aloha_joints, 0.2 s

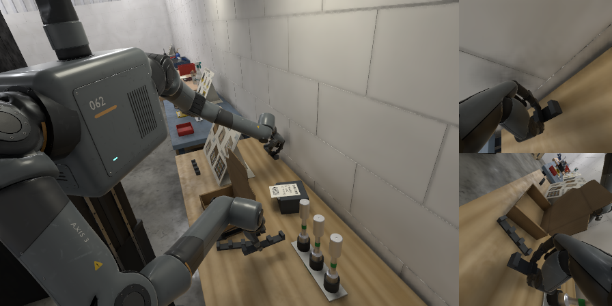R joints 34 21 -83 96 41 -46 -36, 346 126 905, 26 -1 -97, -39 91 -12, 8, tips 16 30 123, 25 65 125, 6 44 64, -13 41 57. L joints -12 54 -8 66 23 -48 43, 307 722 902, -38 12 -92, -66 -73 18, 9, tips 16 -29 123, 25 -65 125, 6 -44 64, -13 -42 57. Torso joints 891. Base. Camera 500 -415 1548, -31 82 -48, 95 29 -13
[-0.217, 0.946, -0.146, 1.155, 0.410, -0.830, 0.747, 0.09, 0.016, -0.029, 0.123, 0.025, -0.065, 0.125, 0.006, -0.044, 0.064, -0.013, -0.042, 0.057, 0.590, 0.360, -1.447, 1.669, 0.716, -0.807, -0.622, 0.09, 0.016, 0.030, 0.123, 0.025, 0.065, 0.125, 0.006, 0.044, 0.064, -0.013, 0.041, 0.057, 0.891, 0.000, 0.000, 0.000]

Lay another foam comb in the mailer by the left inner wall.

[-0.256, 0.978, -0.110, 1.240, 0.439, -0.888, 0.745, 0.00, 0.019, -0.041, 0.120, 0.024, -0.052, 0.121, 0.006, -0.044, 0.064, -0.013, -0.042, 0.057, 0.606, 0.381, -1.431, 1.735, 0.721, -0.856, -0.594, 0.00, 0.018, 0.040, 0.120, 0.024, 0.055, 0.122, 0.006, 0.045, 0.064, -0.013, 0.042, 0.057, 0.890, 0.000, 0.000, 0.000]
